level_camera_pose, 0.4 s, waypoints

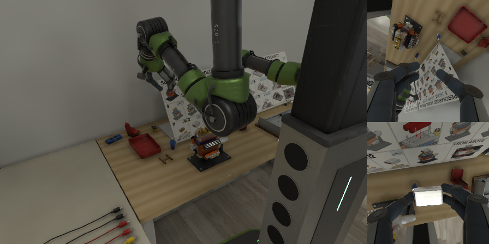R 147 489 991, 11 99 6, 87 -12 48, 46, tips 0 -31 144, 12 32 146, -12 32 146. L -80 334 847, 33 91 24, -83 16 54, 30, tips 0 24 145, 12 -23 147, -12 -24 147. Base. Camera 1421, -1 50 87, 100 3 0
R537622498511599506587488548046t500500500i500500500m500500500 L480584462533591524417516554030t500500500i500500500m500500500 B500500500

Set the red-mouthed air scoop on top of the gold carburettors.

R522612467508600502589492546032t500529490i500474493m500475493 L451570452520582553407499538030t500499500
